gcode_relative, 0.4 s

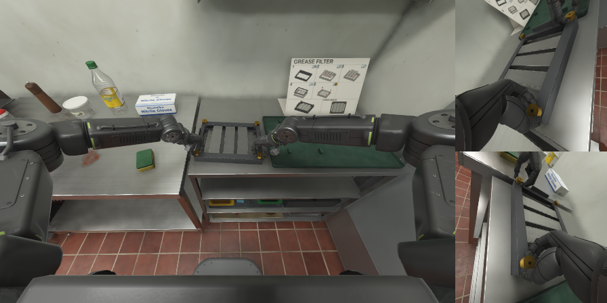R 537 -140 54, -7 -10 -99, 66 74 -12, 20, tips 13 22 104, 20 55 105, 6 55 105, -8 34 50, -17 33 45. L 552 137 54, -10 7 -99, -80 59 12, 20, tips 13 -24 104, 20 -56 106, 5 -57 104, -8 -34 50, -18 -34 44. Base. Head 0 50. Camera 130 1 573, 64 0 -77, 0 -100 0

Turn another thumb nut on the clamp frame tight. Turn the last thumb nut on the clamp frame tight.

T1 G91 G1 X0.4 Y-1.1 Z-0.4 A0.0 B-0.3 C-44.5 S4.9
T1 M100 (ring) -0.4 0.4 -1.4
T1 M100 (little) -0.2 1.0 -0.5
T2 G91 G1 X-1.1 Y-0.8 Z-0.3 A0.3 B0.3 C-44.7 S5.2
T2 M100 (thumb) -0.8 1.1 -0.2
T2 M100 (index) -0.1 1.1 -0.6
T2 M100 (ring) 0.1 -0.9 -1.6
T2 M100 (little) -0.3 -1.0 -1.1
